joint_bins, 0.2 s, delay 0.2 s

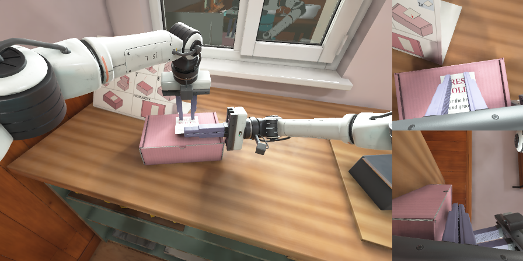R joints 84 32 -121 65 -151 -64 -30, 552 -20 101, 2 100 -1, 13 0 99, 0. L joints 101 -8 -107 40 -80 76 -133, 643 -21 96, 27 0 -96, -1 -100 0, 27. Torso joints 297. Base. Camera 154 -8 454, 75 -7 -66, -9 -100 0

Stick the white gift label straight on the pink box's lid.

130 129 128 131 128 130 129 29 128 128 128 127 128 128 128 55 128 128 128 128
